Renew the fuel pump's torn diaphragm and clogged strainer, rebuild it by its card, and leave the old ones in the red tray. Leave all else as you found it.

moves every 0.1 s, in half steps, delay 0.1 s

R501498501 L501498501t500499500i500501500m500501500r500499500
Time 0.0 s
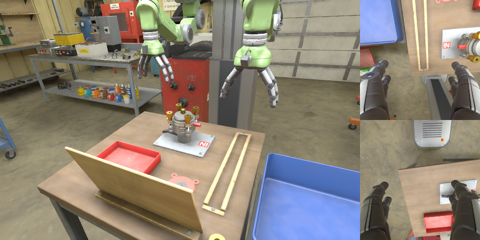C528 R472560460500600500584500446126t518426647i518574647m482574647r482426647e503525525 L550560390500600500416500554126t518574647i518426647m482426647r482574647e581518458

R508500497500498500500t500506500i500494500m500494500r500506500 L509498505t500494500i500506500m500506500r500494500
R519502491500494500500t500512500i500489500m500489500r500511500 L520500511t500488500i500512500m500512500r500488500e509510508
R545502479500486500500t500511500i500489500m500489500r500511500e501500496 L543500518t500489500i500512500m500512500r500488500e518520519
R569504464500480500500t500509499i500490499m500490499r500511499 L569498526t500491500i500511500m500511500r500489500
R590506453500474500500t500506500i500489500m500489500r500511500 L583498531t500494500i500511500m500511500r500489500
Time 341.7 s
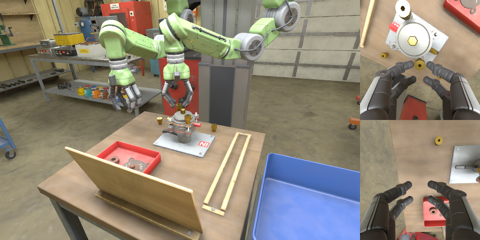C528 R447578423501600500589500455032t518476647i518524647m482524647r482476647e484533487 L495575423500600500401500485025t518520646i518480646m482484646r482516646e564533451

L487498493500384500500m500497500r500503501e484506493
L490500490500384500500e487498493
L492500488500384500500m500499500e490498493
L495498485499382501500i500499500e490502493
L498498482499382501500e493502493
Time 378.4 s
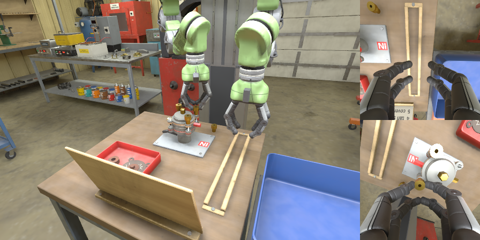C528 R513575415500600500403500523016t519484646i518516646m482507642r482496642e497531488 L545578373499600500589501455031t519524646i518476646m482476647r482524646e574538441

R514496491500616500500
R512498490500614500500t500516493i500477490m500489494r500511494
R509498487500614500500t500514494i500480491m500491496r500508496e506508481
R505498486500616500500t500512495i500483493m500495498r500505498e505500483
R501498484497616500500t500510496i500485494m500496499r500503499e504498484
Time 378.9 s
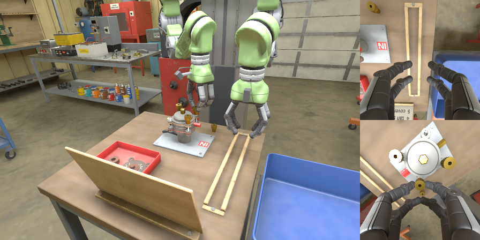C528 R516575412500600500465499594016t518484647i518516647m482507643r482495643e498535483 L545578373499600500589501455031t519524646i518476646m482476647r482524646e574538441

R498498485499616501500i500486495m500498499r500502499e502498483
R494498486500616500500t500509496i500487495m500498499r500502499e501500484
R490498488500616500500t500509497i500488496r500501500e500500486
R487498491500616500500m500499500e498500490
R484498493499616501500i500487495m500497499r500503499e497502492
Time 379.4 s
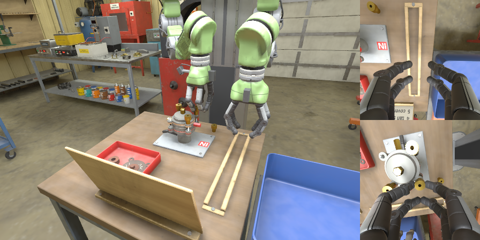C528 R515575407500600500567500574017t518484647i518516647m482508643r482494643e499534479 L545578373499600500589501455031t519524646i518476646m482476647r482524646e574538441

R483498498499616501500e496500496
R484498499499606499500t500508497i500489496m500499499r500501499e496496499
R490498502499566499500t500507497i500490497m500501500r500499500
R497498503500524500500t500506498i500492498m500502501r500498501
hold
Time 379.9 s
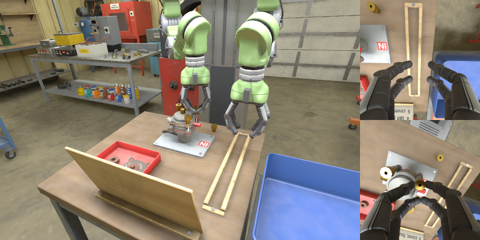C528 R511575406500600500599500488017t518484647i518517647m482509644r482494643e498534479 L544578373499600500589501455031t519524646i518476646m482476647r482524646e574538441

Rt500508497i499490496m500499500r500501500
Rt500507497m500499499r500501499
R500498503i499492497m500501500r500499500
R500498503500498500500t500503499i500496499m500501500r500499500
R501498501500494500500t500500501i500500501
R506498503500468500500t500499500i500501500m500501500r500499500
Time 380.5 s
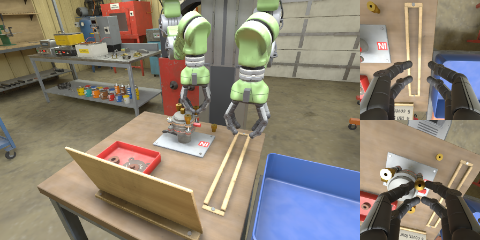C528 R511575406500600500599500489018t518483647i518517647m482510644r482493644e498534479 L545578373499600500589501455031t519524646i518476646m482476647r482524646e574538441

R513498504500424500500t500499500i500502500m500502501r500498501
R516500507500394500500t500498499i500502499m500503500r500497500
R516498509500384500500t500497500i500503500m500504501r500496501
R515500514500382500500t500496500i500503500m500504500r500496500
R512500517500382500500t500498500i500502500m500505501r500493501
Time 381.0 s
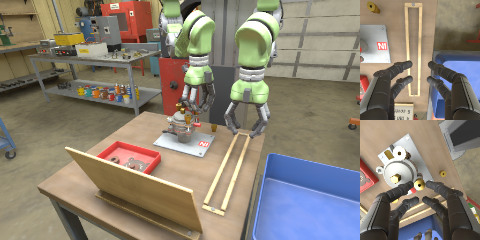C528 R515575408500600500567500574025t518479647i518520647m482513645r482489644e498530481 L545578373499600500589501455031t519524646i518476646m482476647r482524646e574538441

R508498518500384500500t500500499m500505501r500493501
R505498518500384500500t500502499i500500499m500505501r500493501
R501500520500384500500m500504501r500496501
R496500521500384500500r500497501e496496519
R494498519500382500500e495502517
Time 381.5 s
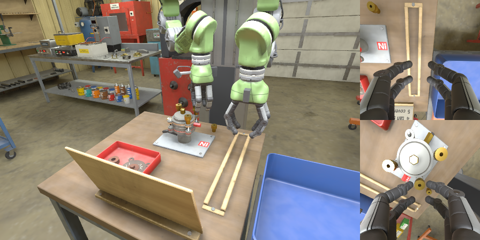C528 R516575412499600500465500594025t518479646i518521646m482519646r482481646e497526486 L545578373499600500589501455031t519524646i518476646m482476647r482524646e574538440

R491498516500382500500e495502514
R486500515500384500500e495502512
R483500512500384500500e495504509
R482498508500382500500e496502507
R482498502500382500500e496498502
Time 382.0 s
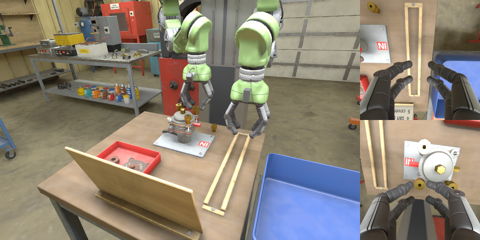C528 R513575415500600500402500521025t518479646i518521646m482520646r482480646e496527489 L545578373499600500589501455031t519524646i518476646m482476647r482524646e574538440

R483500498501384501500e497496497
R484500496501384501500e498490496
R487498496500408500500e497478500 Le500500500
R494500500500456500500e499482501 Le500504500
hold
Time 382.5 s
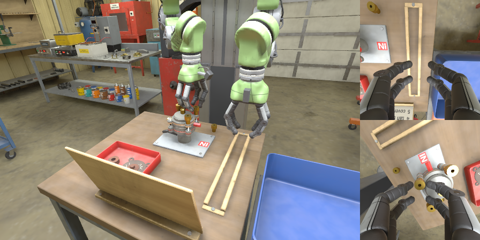C528 R508575414500600500426500433025t518479646i518521646m482520646r482480646e496524489 L545578373499600500589501455031t519524646i518476646m482476647r482524646e574538441

hold
hold
R501498501499504499500t500504500i500496500m500496500r500504500
R501498501499508499500
R500498503500510500500t500504500i500496500e500510497
R503498503500520500500t500503500i500496500m500497500r500503500e501516496 Le500496500
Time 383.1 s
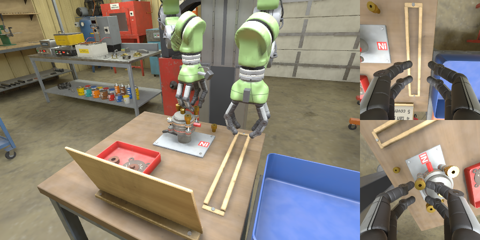C528 R509575414500600500425500434020t518482646i518519646m482518646r482482646e495524489 L545578373499600500589501455031t519524646i518476646m482476647r482524646e574538440

R509498505500556500500t500506498i500492498m500493498r500507498
R514498508500594500500t500512495i500483493m500484493r500516493
R516500507500612500500t500517492i500476489m500479490r500521490
R517500502500616500500i500477489
R517498499500616500500t500518493i500476489m500487494r500513494
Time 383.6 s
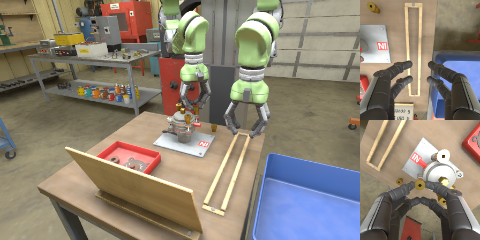C528 R511575415500600500400500490016t518484646i518516646m482506642r482494642e496529489 L544578373499600500589501455031t519524646i518476646m482476647r482524646e574538441

R517498497500616500500
R515498492500616500500
R512498490499614499500t501517493
R509498487499614499500t501516493i500478490m500489495r500511495e505510483
R505498486500616500500t500514494i500479491m500491496r500510496e505500483
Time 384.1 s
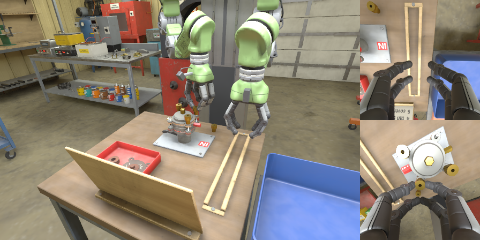C528 R516575412500600500455500589016t518485646i518516646m482505642r482494642e498535484 L544578373499600500589501455031t519524646i518476646m482476647r482524646e574538441

R502498486500616500500t500513494i500481492m500492496r500508496e504496481
R498498485500616500500t500513495i500482493m500493497r500507497e502498483
R494498486500614500500t500512495i500483493e501498484
R490498488500614500500m500494497r500506497e498498487
R488498489500616500500i500484494m500494498e500498489
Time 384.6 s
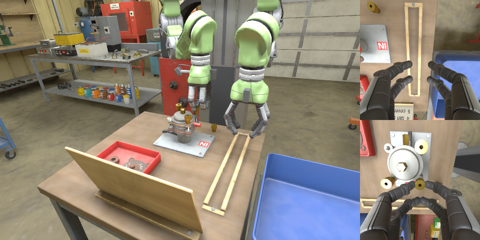C528 R515575408500600500549500587016t519484647i518516646m482506643r482494643e499534480 L544578373499600500589501455031t519524646i518476646m482476647r482524646e574538441

R486498492499616501500t500511496r500505498e498502490
R484498496499616501500e496502496
R484498499500608500500m500495498e496496499
R490498502500568500500t500511496i500485494m500496498r500504498
R496498502500524500500t500510496i500487495m500497498r500503498
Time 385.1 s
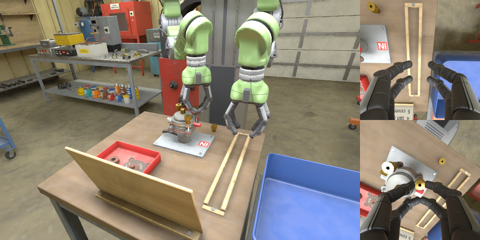C528 R512575406500600500600500499016t518484647i518516646m482506643r482494643e498534478 L544578373499600500589501455031t519524646i518476646m482476647r482524646e574538441

Rt500509497i500488496m500498499r500502499
hold
R501498501t500507498i500491497
R501498501500496500500t500502499i500497499m500499500r500501500
R503498503500486500500t500500499i500501500m500501500r500499500
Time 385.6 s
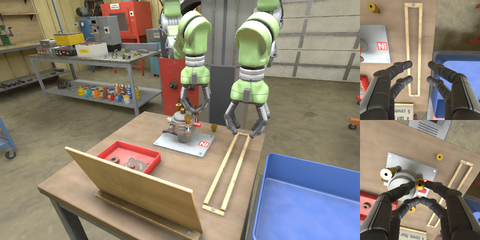C528 R511575406500600500599500489017t519483647i518517647m482507643r482493643e498534478 L545578373499600500589501455031t519524646i518476646m482476647r482524646e574538441

R509500503500446500500t500499500i500501500
R516500504500404500500t500498500i500502500m500502500r500498500
R517500508500386500500t500498500i500502500m500503500r500497500
R516498512500384500500t500497500i500503500m500504500r500497500
R513498515500384500500m500503500r500497500
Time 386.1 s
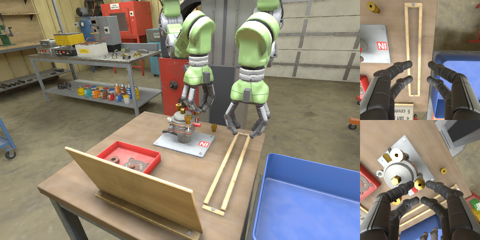C528 R515575407499600500575500566024t519480647i518520647m482510643r482490643e498531480 L545578373499600500589501455031t519524646i518476646m482476647r482524646e574538441

R509498517500382500500t500499500i500501500m500506502r500494502
R505500518500384500500m500507502r500493502
R504500520500384500500i500499500m500507503r500493503
R499500521500382500500m500505502r500495502
R495498520500384500500m500503501e495496517
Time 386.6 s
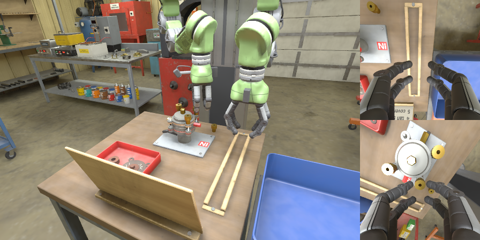C528 R516575411499600500485500599026t519479647i518521647m482517646r482483646e498527484 L545578373499600500589501455031t519524646i518476646m482476647r482524646e574538441

R492498517500384500500m500502500r500498500e495506514
R488498516500384500500e495508512
R485500513500384500500e496502510
R483500509500382500500e496500507
R482498505500382500500e497502503
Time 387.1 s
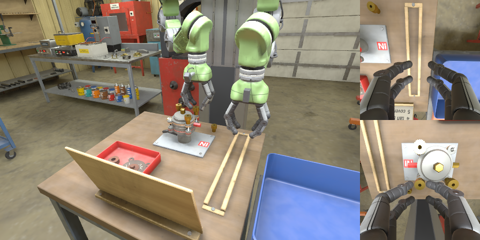C528 R513575415500600500405500532025t519479647i518520647m482520646r482480646e496527489 L545578373499600500589501455031t519524646i518476646m482476647r482524646e574538440

R483498501500382500500e497496500
R483500498501384501500e497494497
R484500496500392500500e497480497 Le500502500
R491500497500432500500e497480500
R497498500499476501500e500488500 Le500502500
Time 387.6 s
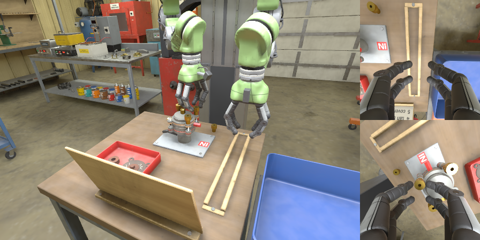C528 R509575414500600500424500435025t519479647i518520647m482520646r482480646e496525489 L545578373499600500589501455031t519524646i518476646m482476647r482524646e574538440

R500498503499496501500
R500498503
Rt500504499i500497499m500498500r500502500
R501500501500504500500t500506499i500494499m500496500r500504500
R501500501500508500500t500506500i500495500m500496500r500504500
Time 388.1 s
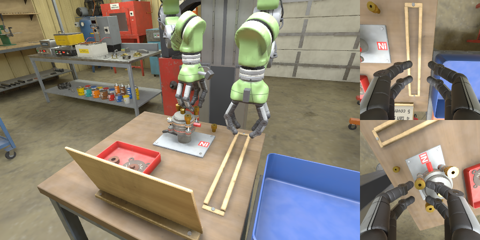C528 R509575414500600500426500432020t519482646i518518646m482519646r482481646e496524489 L545578373499600500589501455031t519524646i518476646m482476647r482524646e574539440

R500500503500512500500t499500500i500499500m500499500r500501500e500512497
R502500504500520500500t500506498i500491497m500492497r500508497 Le499496499
R507500507500556500500t500513494i500482492m500483493r500516493
R514498508500594500500t500517492i500477489m500478490r500522490
R519498506499612499500m500485492r500515492
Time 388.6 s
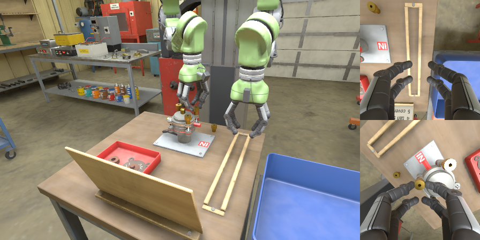C528 R510575415499600500409500460016t518484646i518516646m482507642r482493642e496526489 L544578373499600500589501455031t519524646i518476646m482476647r482524646e574538440

R519498504499614499500t500517493i500476489m500488494r500513494
R517498499500616500500
R517498494500616500500
R515498492500616500500
R512498490500616500500
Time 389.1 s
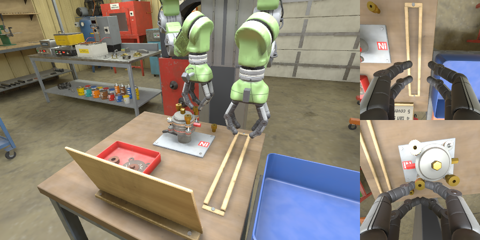C528 R514575414500600500421500562015t518484646i518516646m482506642r482495642e497532487 L545578373499600500589501455031t519524646i518476646m482476647r482524646e574538441

R509498487499616499500
R505498486499614499500e504506481
R501498484500614500500e504496481
R498498485500616500500e504498481
R494498486500616500500e501502484
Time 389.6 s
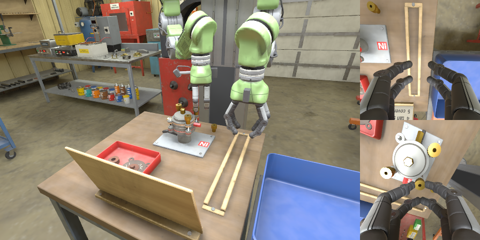C528 R516575409500600500529500596016t518484646i518516646m482506642r482495642e498535481 L545578373499600500589501455031t519524646i518476646m482476647r482524646e574538441

R491498486500616500500e500500486
R488498489500616500500e498498490
R486496492500616500500e498498493
R484496496500616500500e496500496
R484498499499608501500e496502499
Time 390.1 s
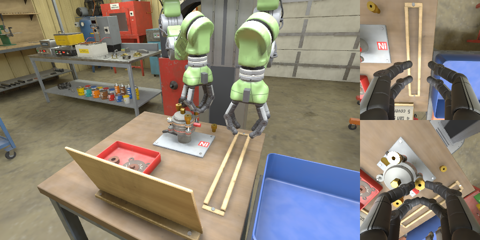C528 R512575406500600500598500518016t518484646i518516646m482506642r482495642e498535478 L544578373499600500589501455031t519524646i518476646m482476647r482524646e574538441

R490498502499568501500e497500500
hold
hold
hold
hold
R501496501500496500500t500513495i499482493m500491496r500509496
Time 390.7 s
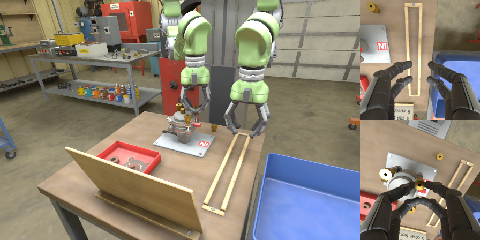C528 R511575406500600500599500488016t518484646i518516646m482506642r482495642e498535479 L544578373499600500589501455031t519524646i518476646m482476647r482524646e574538441

R503496503500486500500t500505499i500494498m500497499r500503499
R509498503500446500500t500499500i500501500m500501500r500499500
R516498504500404500500t500499500i500501500m500501500r500499500
R517498508500388500500t500498500i500502500m500502500r500498500
R516500512500386500500t500498500i500502500m500502500r500498500
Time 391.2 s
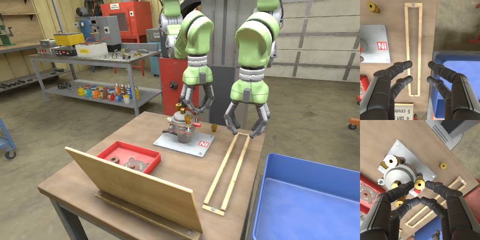C528 R514575406500600499588500548021t518481647i518518647m482508643r482493643e498532480 L545578373499600500589501455031t519524646i518476646m482476647r482524646e574538441

R513500515500382500500t500498500r500498500
R509500517500382500500t500499500
R505500518500382500500m500506502r500494502
R502498521500384500500m500508503r500492503
R499498521500384500500m500508503r500492503
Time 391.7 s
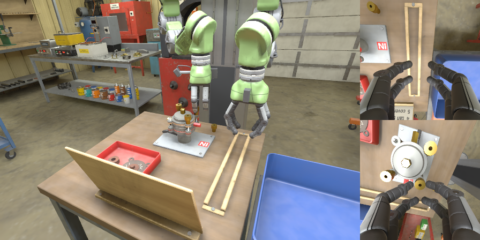C528 R516575410500600500507500600024t518480647i518520647m482511644r482489644e498528483 L545578373499600500589501455031t519524646i518476646m482476647r482524646e574538440

R495500520500384500500i500501500m500506502r500494502e496494516
R492500517500384500500m500504501r500496501e495502514
R489498515499384501500r500497501e496502513
R486498512499384501500e496502510
R483500509500384500500m500501500e496506507
